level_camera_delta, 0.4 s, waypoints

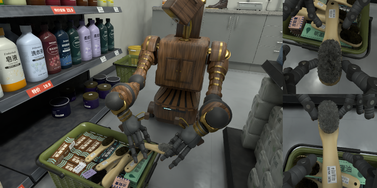R 40 534 607, 59 79 -18, -23 -5 -97, 46, tips 0 -33 145, 23 97 134, 0 31 147, -23 98 134. L 137 531 582, -63 76 13, 25 3 97, 37, tips 0 29 144, 23 -77 145, 0 -26 146, -23 -78 145. Camera 880, 1 44 90, 100 -3 0

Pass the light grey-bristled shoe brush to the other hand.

R501498501500500500501t500500500i500503497m500500500r500505496 L500499500500500500485t500475491i500500500m500537484r500500500
